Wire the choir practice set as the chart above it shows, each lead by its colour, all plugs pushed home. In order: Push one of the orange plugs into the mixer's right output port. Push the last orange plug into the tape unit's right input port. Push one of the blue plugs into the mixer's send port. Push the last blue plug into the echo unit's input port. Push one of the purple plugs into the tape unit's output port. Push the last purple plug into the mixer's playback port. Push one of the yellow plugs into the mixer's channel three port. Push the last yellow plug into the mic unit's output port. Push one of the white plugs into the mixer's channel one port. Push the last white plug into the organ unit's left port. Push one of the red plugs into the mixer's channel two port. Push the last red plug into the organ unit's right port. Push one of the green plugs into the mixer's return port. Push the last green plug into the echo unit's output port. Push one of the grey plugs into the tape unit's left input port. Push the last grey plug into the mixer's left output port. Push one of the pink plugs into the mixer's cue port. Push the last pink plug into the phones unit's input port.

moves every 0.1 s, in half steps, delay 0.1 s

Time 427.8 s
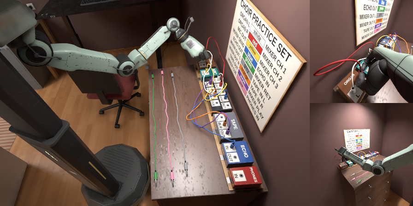C549 R553670479551584520537500407000t522543628i524569630m508554575r486551567e439650453

R498504499
R496508498
R496510498
R498512499
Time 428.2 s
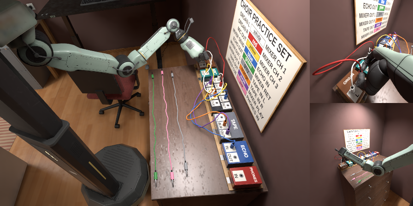C549 R553671479551584520537500407000t522543628i524569630m508554575r486551567e439651452

R500512500
R500512500
R498510499
R498506499
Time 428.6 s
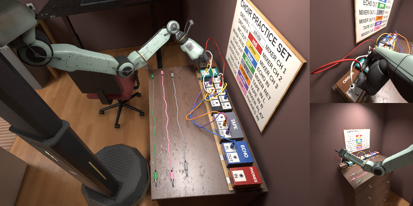C549 R553674479550584520537500407000t522543628i524569630m508554575r486551567e438651452

R500502500
hold
hold
R500504500
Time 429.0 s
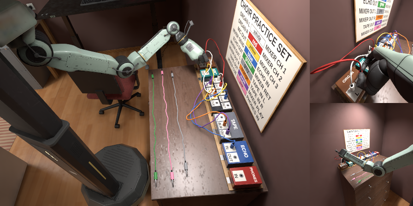C549 R553675479551584520537500407000t522543628i524569630m508554575r486551567e438652452

R500508500
R498510499
R498510499
R500512500
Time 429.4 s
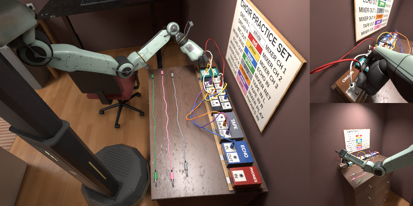C549 R553676479551584520537500407000t522543628i524569630m508554575r486551567e438652452

R500512500
R500514500
R500512500
R500512500
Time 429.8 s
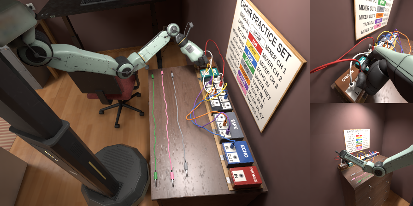C549 R553677479551584520537500407000t522543628i524569630m508554575r486551567e438652452

R500516500
R500520500
R500524500
R502526501
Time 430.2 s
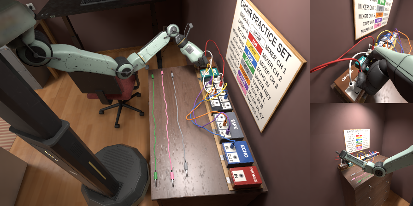C549 R553678479551583520537500407000t523543628i524569630m508554575r486551567e437653452

R502528501
R504530502
R504532502
R505532503
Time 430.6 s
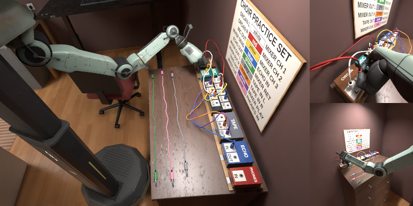C549 R553679479552583520537500407000t524543628i525569629m508554575r486551567e437653451

R505532503
R505528503
hold
hold
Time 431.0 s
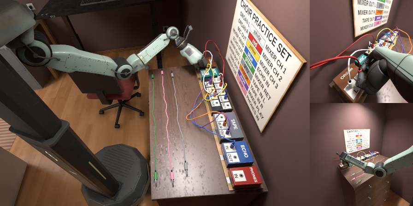C549 R552681479552583520537500407000t523543628i525569629m508554575r486551567e437654451

hold
R507522504
R507524504
R507526504498498504500
R507528504
hold
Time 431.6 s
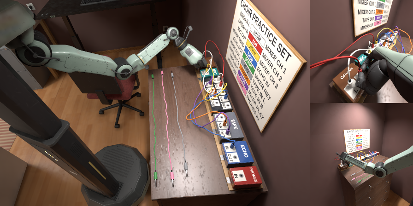C549 R552682479552583520537500407000t523543628i525569629m508554575r486551567e437654451

hold
R505516503t501516492i503486493
R505510503t500505498i501495498
R507504504t500499500i499500500
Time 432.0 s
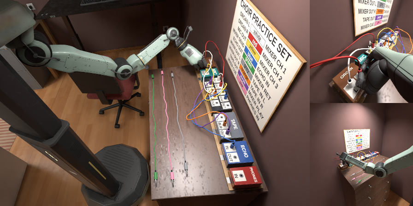C549 R552682479551583520537500407000t524543628i525569629m508554575r486551567e437654451

R507500504
R505498503t501498500i500501500
R501496503i500502500
R497494501t501497500i500503500
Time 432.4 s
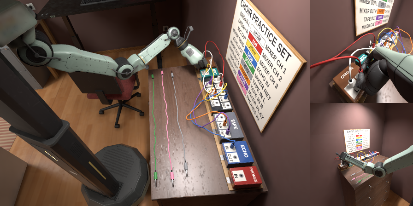C549 R553682479550584520537500407002t523541628i524570630m508554575r486551567e437654451

R492490498t500496500i499504499
R485486494m500500501r500500501
R480480492t499498500i499503500m500499506r500498506
R472468488i500502501m500499507r500497508
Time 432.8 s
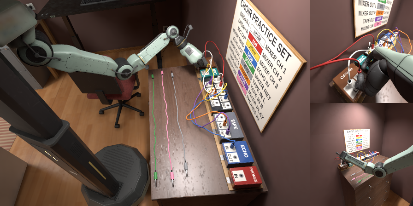C549 R551680478550584520537500407008t524537628i524574629m508554576r486551567e436655451

R466456487t499499501m500500507r500498508
R468448488i500501501m500500507r500499506
R474440493499496502500m500499506
R473430500498486504500m500499504r500500502
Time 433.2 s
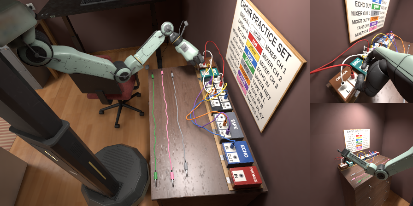C549 R545671476550584520538500407009t523536629i524576630m508553585r486548577e433658450

R468428501496478503500m500500502
R462446503496470503500
R459470506495466504500r500500501
R451492504493464505500
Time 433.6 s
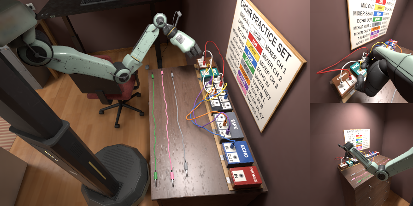C549 R537657476545585526552499415009t523536629i524577630m508552589r486548579e432659449

R440506503493462505500
R428518499493464505500
R422526493493464505500
R419532491493464505500
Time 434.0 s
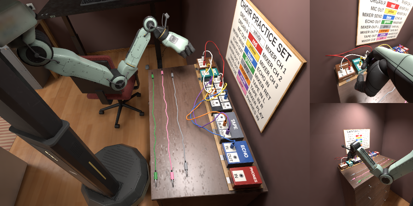C549 R524657477534588532573497432009t522536629i524577630m508553589r486548580e424667443

R417536491493464505500
R418538489491464504500
R421540488490464506500
R423540487490462506500
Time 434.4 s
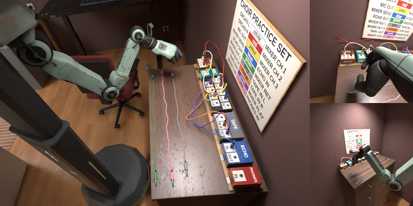C549 R505665474522591534589495455009t522536629i524577630m508553589r486548580e411677435

R426538486491464504500
R429538485493464505500
R433540485492464507500
R435548486490464506500
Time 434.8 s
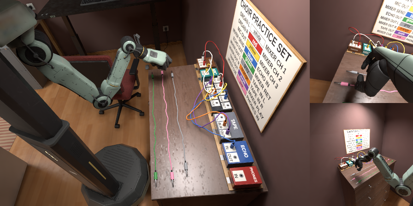C549 R488673471510594532598495482009t522536629i524577630m508553589r486548580e398684426

R439558486491466504500
R457562491494476503500
R476558494496486503500
R490536497
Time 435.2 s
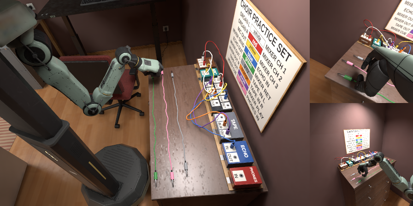C549 R475685468501596527600498506009t522536629i524577630m508553589r486548580e385687418

hold
hold
hold
R499506515t500501499i500499500
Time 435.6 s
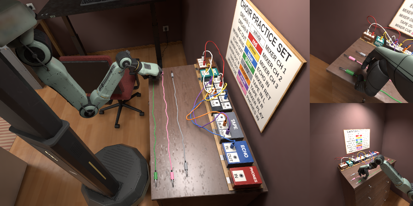C549 R474690468499597526600498509010t522536629i524577630m508553589r486548580e382688417

R499514529
R498522530t501506498i501494498m500500498r500500498
R498526526500502500500t500502500i500498500m500500501r501500500
R499524515t500503499i500497499m499500500r500500499
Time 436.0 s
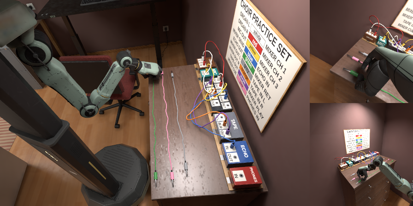C549 R473693473499597526600499509007t523538628i524575630m508553589r486548579e382688417

R500520504t500507497i501493497m500500497r500500497
R500516500t500499501i500501501m500500501r500500501
R500512500t500499501i500499501m500500501r500500501
Rt499496503i499504503m500500502r500500502
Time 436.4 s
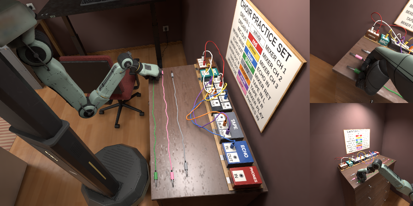C549 R473697475499597526600498508000t523543626i525570628m508552587r487548578e380688417

R500504500m500500501
hold
Ri500501500
Rt500503500i500498500
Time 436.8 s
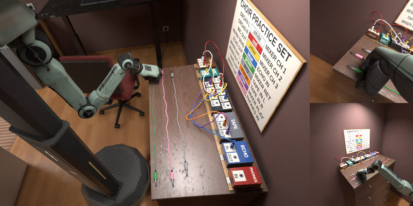C549 R473698475499597526600499508005t522539629i524574631m508552590r487548579e379688416

Rt500506500i501494500
hold
Rt500499499i500499499
Rt501506495i501493495m500500498r500500499
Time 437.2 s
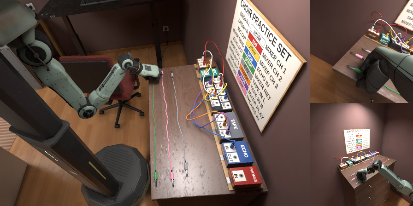C549 R473698475499597526600499508000t522542630i524571632m508552590r487548579e379688416

Rt502514491i503486491m500499496r500500496
Rt503520489i504482489
Rm500500496r500500496
Ri503482490m500500496r500500497
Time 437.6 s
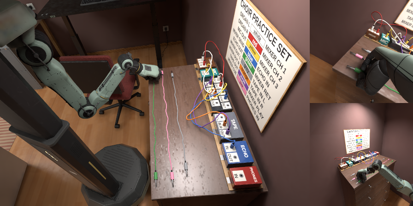C549 R473698475499597526600499508000t522544627i525569630m508552586r487548576e379688416

Rm500500496r500500497
Rm500500496r500501497
Rt503519490m500500496r500501497
R500498500
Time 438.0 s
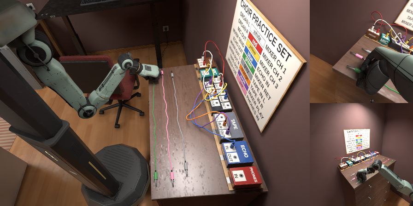C549 R473698475499597526600499508000t522544628i525569630m508552581r487549572e379688416

R500490500m500501497r500501497
R500478500
R504460497499498497500
R511444492498494495500m500501498r500502499
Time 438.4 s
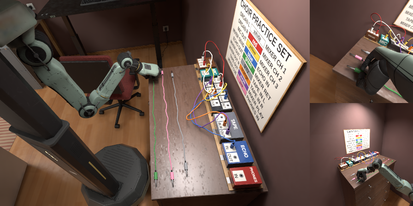C549 R473695474500597526600498508000t522544628i525569630m508553577r487550568e380688417

R526434480494486490500
R541432469490480486500
R551442463487476482500
R554454461486476479500
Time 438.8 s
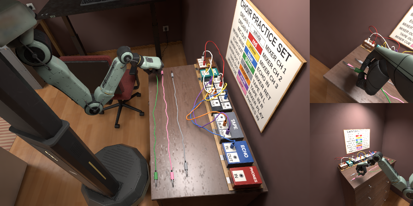C549 R480681469506598521597489520000t522544628i525569630m508554575r487552568e389687420

R555462459486476479500
R553466458487476477500
R553470458487478477500
R556472457487478477500
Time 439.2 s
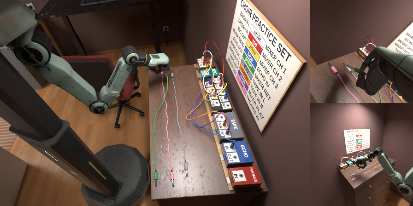C549 R493672460519597513589477540000t522544628i525569630m508554575r487552568e398685420

R559472456487478477500
R559472456485478476500
R560470454485478476500
R561470453486480475500
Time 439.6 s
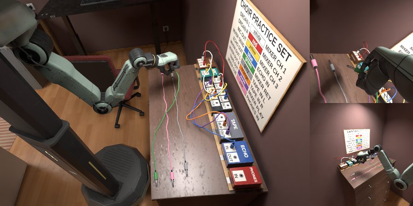C549 R507666450534594507575468558000t522544628i525569630m508554575r487552568e406682417

R559470452486482475500
R559468452486482475500
R560466450486480475500
R560466450486480475500
